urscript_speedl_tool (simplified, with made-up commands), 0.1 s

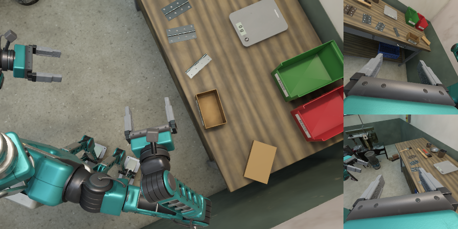R -63 675 121, -16 42 89, 97 -9 21, 94. L -380 834 293, 87 50 4, 23 -32 -92, 94. Camera 1106, 0 99 15, 100 0 0

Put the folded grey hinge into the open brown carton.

right: speedl(in_tool([-0.093, 0.082, 0.178, -0.26, -0.11, 0.15]), a=5)
right: rq_move(0)
left: speedl(in_tool([0.000, 0.000, 0.000, 0.00, 0.00, 0.00]), a=5)
left: rq_move(0)
